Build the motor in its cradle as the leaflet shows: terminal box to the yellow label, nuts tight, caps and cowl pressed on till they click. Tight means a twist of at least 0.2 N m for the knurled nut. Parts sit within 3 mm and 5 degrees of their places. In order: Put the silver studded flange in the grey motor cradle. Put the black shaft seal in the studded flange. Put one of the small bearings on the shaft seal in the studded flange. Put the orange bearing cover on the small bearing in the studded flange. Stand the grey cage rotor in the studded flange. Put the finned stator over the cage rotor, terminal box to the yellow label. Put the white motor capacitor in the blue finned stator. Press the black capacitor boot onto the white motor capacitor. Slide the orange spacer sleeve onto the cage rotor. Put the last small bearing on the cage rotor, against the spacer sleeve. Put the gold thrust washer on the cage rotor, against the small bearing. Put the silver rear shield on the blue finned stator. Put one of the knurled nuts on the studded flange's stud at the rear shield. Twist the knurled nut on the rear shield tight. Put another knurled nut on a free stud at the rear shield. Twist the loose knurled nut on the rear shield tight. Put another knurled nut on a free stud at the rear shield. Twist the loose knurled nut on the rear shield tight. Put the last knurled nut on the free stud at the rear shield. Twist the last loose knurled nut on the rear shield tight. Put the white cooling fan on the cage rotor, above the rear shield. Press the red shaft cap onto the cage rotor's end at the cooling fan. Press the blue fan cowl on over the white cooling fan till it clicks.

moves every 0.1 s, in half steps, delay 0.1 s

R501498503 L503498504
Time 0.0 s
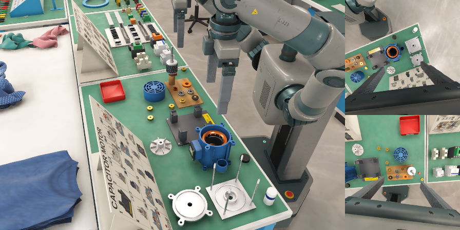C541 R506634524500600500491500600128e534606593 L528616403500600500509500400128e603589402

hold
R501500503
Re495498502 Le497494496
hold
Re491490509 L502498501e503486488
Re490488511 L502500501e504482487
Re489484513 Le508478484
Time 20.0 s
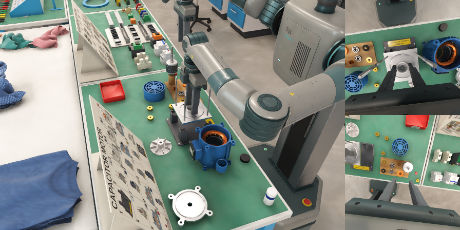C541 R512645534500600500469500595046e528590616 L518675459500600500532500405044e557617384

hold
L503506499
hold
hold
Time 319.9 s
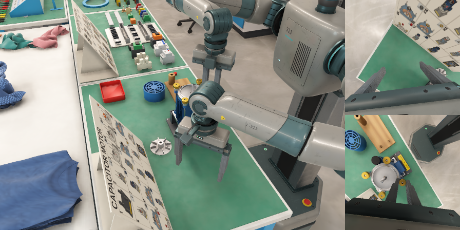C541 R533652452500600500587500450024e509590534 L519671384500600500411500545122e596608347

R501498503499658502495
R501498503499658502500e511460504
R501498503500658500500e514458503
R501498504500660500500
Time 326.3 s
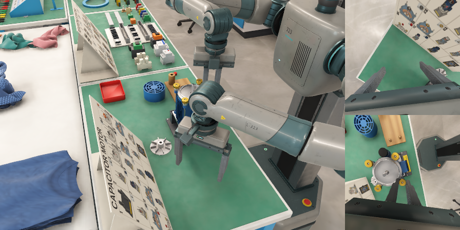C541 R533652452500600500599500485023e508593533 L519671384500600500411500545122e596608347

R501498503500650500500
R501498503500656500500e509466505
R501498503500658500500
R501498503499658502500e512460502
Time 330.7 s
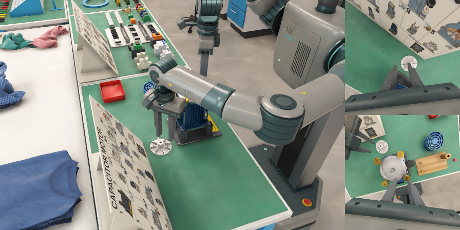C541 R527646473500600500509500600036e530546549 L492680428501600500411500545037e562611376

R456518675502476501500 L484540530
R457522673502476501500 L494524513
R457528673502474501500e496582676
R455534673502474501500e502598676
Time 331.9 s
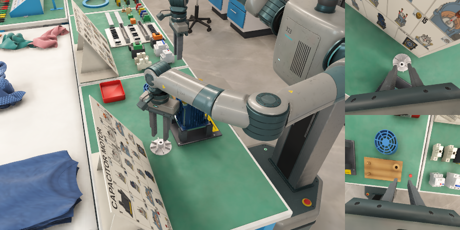C541 R506670550500600499471501596036e537588626 L489686434500600500411500545037e557615383

R489620551
R495594528
R500558513
R501530504
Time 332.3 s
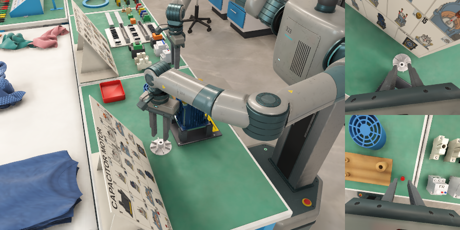C541 R504688558501600499468501595036e540601633 L489687434500600500411500545037e557615383

hold
hold
hold
hold
hold
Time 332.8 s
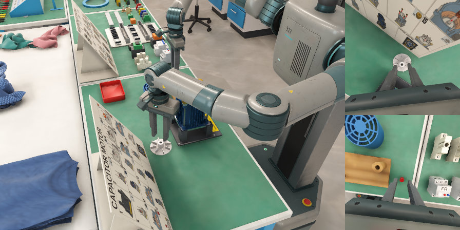C541 R504691559500600500469500595036e540603633 L489687434500600500411500545037e557615383

hold
hold
R504496495 L505498497
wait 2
L503498497
hold
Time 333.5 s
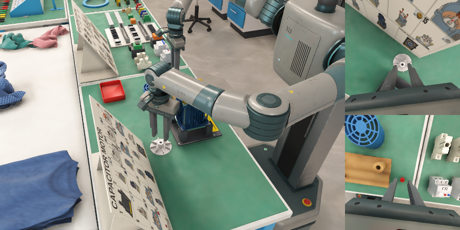C541 R504691558500600500469500595036e540603633 L489687434500600500411500545037e558615383

hold
L503520499
L505540497
L505552497
L504548499
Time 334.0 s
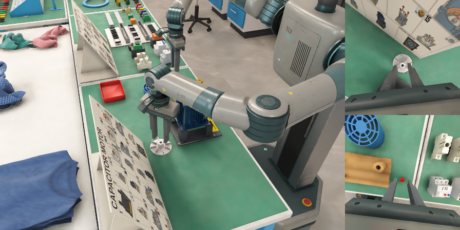C541 R504691558500600500469500595036e540603633 L489690434500600500411500545037e558617383

L503530499
R503498499 L503516499
hold
hold
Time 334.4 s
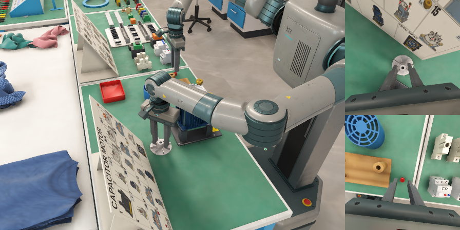C541 R504691558500600500469500595036e540603633 L489695434500600500411500545037e558620383

hold
hold
R504516499502500501496 L502498501500500500478
R504534499
R504546499e491528497
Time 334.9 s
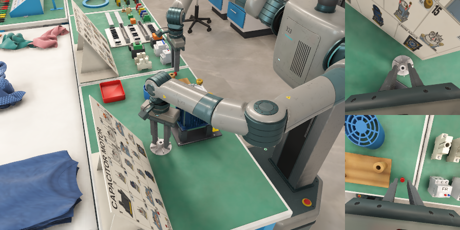C541 R504691558500600500469500595032e540603633 L489695434500600500411500545035e558621383

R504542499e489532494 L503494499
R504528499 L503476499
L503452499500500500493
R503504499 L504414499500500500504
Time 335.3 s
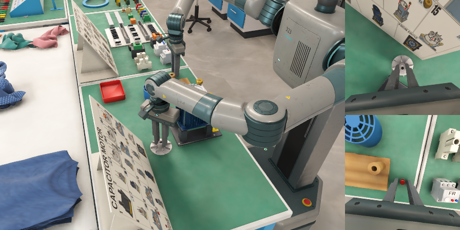C541 R504698558500600500469500595032e538607632 L489695434500600500411500545021e558620383

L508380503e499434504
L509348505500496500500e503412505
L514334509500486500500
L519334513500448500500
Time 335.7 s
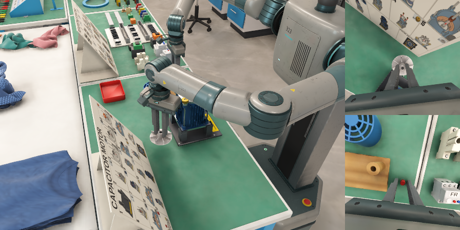C541 R504699558500600500469500595032e538607632 L490679434500600500411500545022e558611382

L524342516500406500500
L528360518501372498500e507414517
L530376523501358498500e510410520
L537394529501354498500e520388523
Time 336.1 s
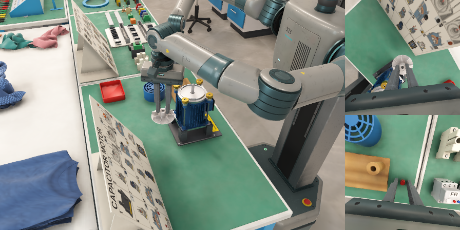C541 R504699558500600500469500595032e538608632 L492655436499600500400499507021e559597384

L542408533500354500500e526388523
L550424540502358501500e527400520
L556440546502362501500e527422515
L564460553503364499500e523436514
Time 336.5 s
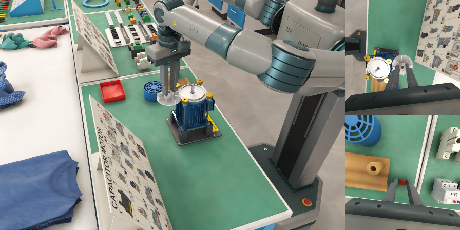C541 R504699558500600500469500595032e538607632 L498639442499600499424499435021e563580387

L573476558503366499500e520442515
L580488565503370499500e520444517
L584502570503378499500e519448519
L580514565503396499500
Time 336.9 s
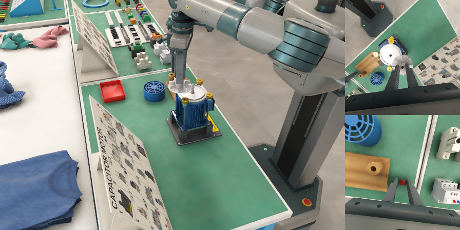C541 R504699558500600500469500595032e538607632 L508634450499600499487499401021e567569388

L559526549503430499500
L537532527
L519526513
hold
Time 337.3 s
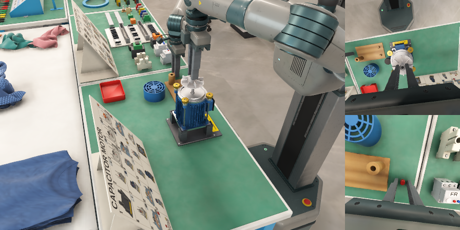C541 R504699558500600500469500595032e538607632 L518638459499600500531500405021e569564391

L504504501500498500500
hold
hold
hold
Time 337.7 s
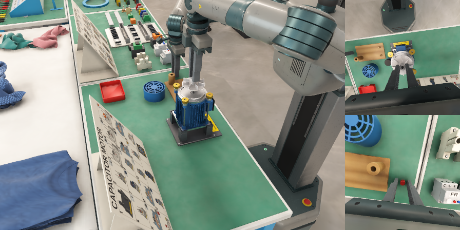C541 R504699558500600500469500595032e538607632 L519640460500600500533500406021e569565391

hold
hold
L503500497499500502500
L503500497496498505500
L503504499
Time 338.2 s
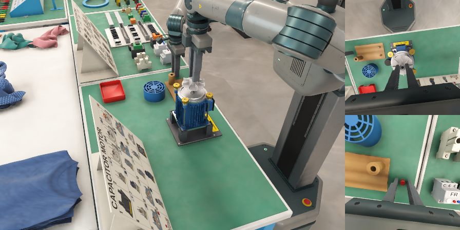C541 R504699558500600500469500595032e538607632 L519640460499600500533500406021e569565391

L503508499
L503512499
L503512497
L503512497
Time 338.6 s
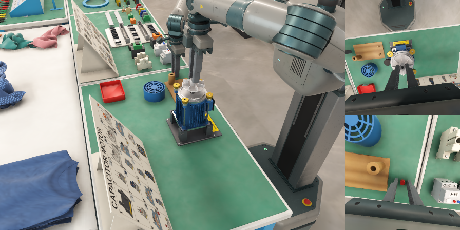C541 R504699558500600500469500595032e538607632 L519641460498600498534499406021e569564391

L503512499
L503514499
L503514499
L503514499
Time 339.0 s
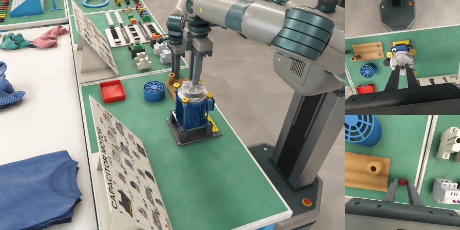C541 R504699558500600500469500595032e538607632 L519643460498600498534499406021e568565391

L503512499
L503512499
L503512499
L503514497
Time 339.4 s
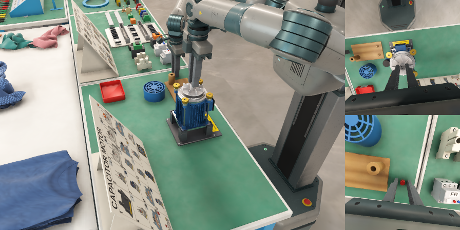C541 R504699558500600500469500595032e538607632 L518646460498600498534499406021e567567391

L503514497
L503514497
L503514499
L503514499e497504503
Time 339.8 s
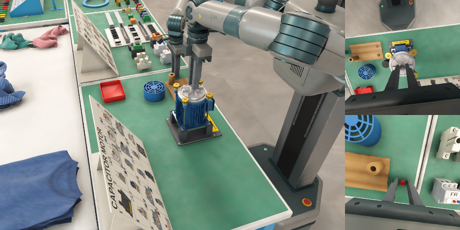C541 R504699558500600500469500595032e538607632 L519648460498600498534499406021e567568390

L503512499
L503498499
hold
hold
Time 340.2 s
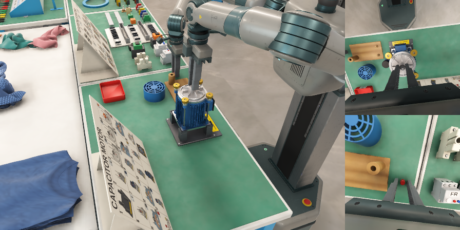C541 R504699558500600500469500595032e538608632 L518649460497600498534499406021e567568391

hold
hold
hold
R503498499500500500468 L503496497500500500514
L503496497500500500513
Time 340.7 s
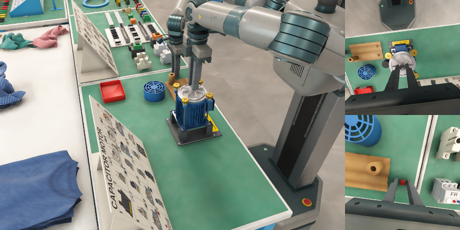C541 R504699558500600500469500595027e538608632 L518649460498600498534499406026e567568391

hold
hold
hold
L504494499
R503488499 L504482499
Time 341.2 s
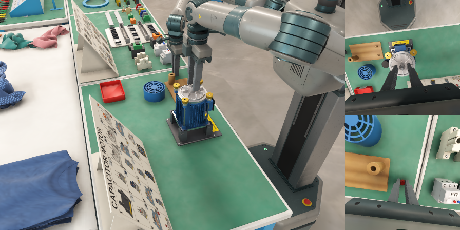C541 R504699558500600500469500595017e538608632 L518648459498600498534499406034e567568391

R503470497 L504464495
R505444485 L508446482
R508414463 L515434461
R512394432e467448459 L527434431
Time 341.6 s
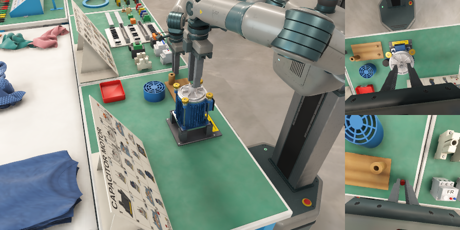C541 R504694557500600500469500595017e539607632 L519643458498600498534499406034e568566390

R515384404e449432432 L539446397
R519384380e438420409 L548464369
R524392367 L553482349503498499500
R525398356 L555498341
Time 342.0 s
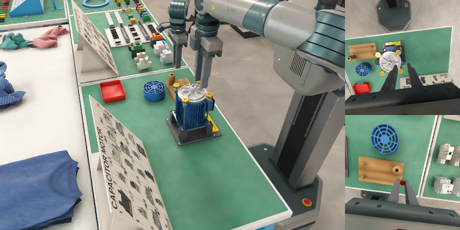C541 R506677542500600500469500595017e532597624 L524635443497600498534499406034e578563380

R526404353 L558510340
R527410349e445424363 L558518340501500498500e600546396
R526414346e451424355 L558522340e603548406
R527418344e460430349 L556522346499500496500
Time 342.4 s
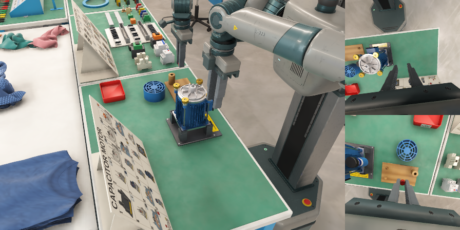C541 R509662520500600501469499595017e522585605 L532637418498600500535501406034e593569361

R527420343e469434348 L552520357
R528422341e478440345 L544516380499500497500
R528426341e487446344 L534510412
R528430341e494452342 L523506442
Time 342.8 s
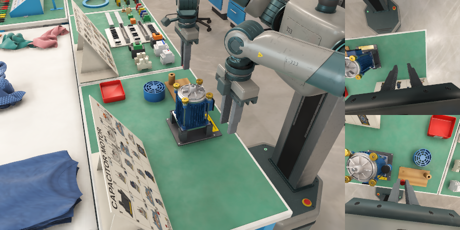C541 R513650495500600501469499595017e517574582 L540640396499600501535501406034e609576349

R527436343e500460342
R524450352e505472352
R522470370e507486372
R518494401
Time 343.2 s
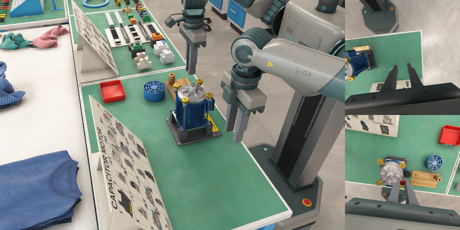C541 R517640470500600501469499595017e516566557 L542641390500600500535500406034e614579346

R513514437
R506524468
R504520489
hold
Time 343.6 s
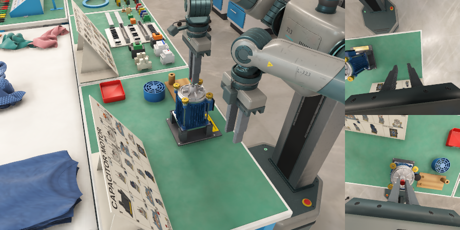C541 R518642459500600501469499595017e517566544 L542641390500600500535500406034e614579346

R502504501
hold
hold
hold
